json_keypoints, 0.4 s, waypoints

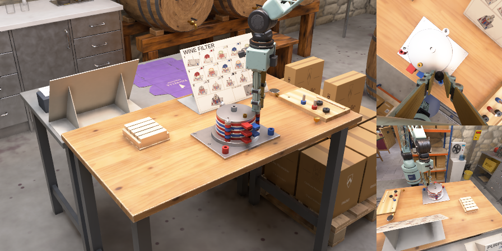R 699 246 126, 0 0 -100, 49 -87 0, 31. Camera -432 1355 899, 72 -49 -48, -57 -82 -2
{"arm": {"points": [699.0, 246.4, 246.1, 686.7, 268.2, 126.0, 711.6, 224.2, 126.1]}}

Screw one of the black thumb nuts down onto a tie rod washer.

{"arm": {"points": [699.1, 246.5, 248.7, 683.2, 274.7, 128.6, 715.5, 217.7, 128.8]}}
